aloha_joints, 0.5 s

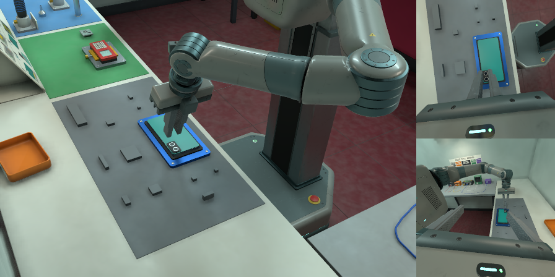R joints 51 34 -15 117 -61 89 -10, 469 -99 341, -21 91 -37, 96 11 -27, 128. L joints 81 58 -87 112 -84 72 -39, 548 248 71, 0 -34 -94, -100 1 0, 16. Torso joints 660. Base. Camera 934 1023 754, -41 -66 -63, -86 50 4
[1.420, 1.018, -1.524, 1.960, -1.466, 1.250, -0.673, 0.12, 0.882, 0.588, -0.261, 2.041, -1.066, 1.547, -0.171, 1.00, 0.660, 0.000, 0.000, 0.000]

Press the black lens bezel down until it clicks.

[1.500, 1.049, -1.467, 2.030, -1.391, 1.339, -0.615, 0.74, 0.880, 0.588, -0.261, 2.041, -1.067, 1.547, -0.172, 1.00, 0.660, 0.000, 0.000, 0.000]
